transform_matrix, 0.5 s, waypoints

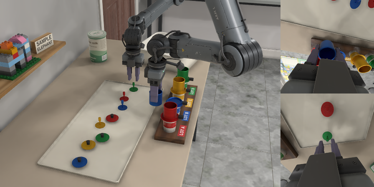R 192 -145 71, 0 0 -100, 92 -38 0, 26. L 133 148 146, 2 3 -100, -39 -92 -4, 52. Base. Camera 325 1236 830, -10 -85 -52, -99 12 -1
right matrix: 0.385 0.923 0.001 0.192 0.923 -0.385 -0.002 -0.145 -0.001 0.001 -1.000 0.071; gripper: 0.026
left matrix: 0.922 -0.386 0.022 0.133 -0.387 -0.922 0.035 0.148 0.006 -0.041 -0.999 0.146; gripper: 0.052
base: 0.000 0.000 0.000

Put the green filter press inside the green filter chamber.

right matrix: 0.384 0.924 0.001 0.193 0.924 -0.384 -0.002 -0.145 -0.001 0.002 -1.000 0.071
left matrix: 0.923 -0.386 -0.001 0.052 -0.386 -0.923 0.003 0.113 -0.003 -0.002 -1.000 0.146; gripper: 0.046
